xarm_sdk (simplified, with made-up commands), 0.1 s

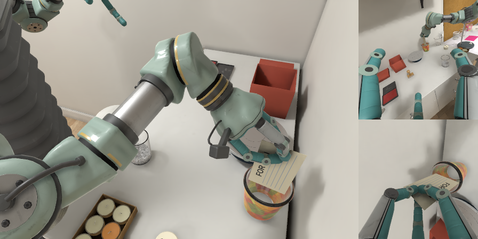R 604 -484 192, 55 -55 -63, 2 76 -65, 2, tips 0 -9 145, 7 3 145, -9 5 145. L 456 95 318, 34 -91 -24, -89 -40 23, 142, tips 0 82 147, 71 -41 147, -71 -41 147. Camera 346 -666 536, 26 68 -69, 92 -39 -4
right.set_servo_cartesian([604.0, -484.5, 192.2, -134.4, 25.2, -157.8])
right.set_gripper_position(9)
right.move_thumb(0.0, -8.7, 144.9)
right.move_index(6.7, 2.8, 144.7)
right.move_middle(-9.3, 4.7, 145.5)
left.set_servo_cartesian([455.8, 94.8, 318.3, 136.4, -70.3, -24.0])
left.set_gripper_position(850)
left.move_thumb(0.0, 82.0, 146.6)
left.move_index(71.1, -41.0, 146.5)
left.move_middle(-71.1, -41.0, 146.5)

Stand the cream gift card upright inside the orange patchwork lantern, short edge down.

right.set_servo_cartesian([604.3, -484.9, 166.5, -134.4, 25.2, -157.7])
right.set_gripper_position(0)
right.move_thumb(0.0, -5.3, 143.2)
right.move_index(0.9, 1.9, 142.0)
right.move_middle(-3.1, 1.7, 142.2)
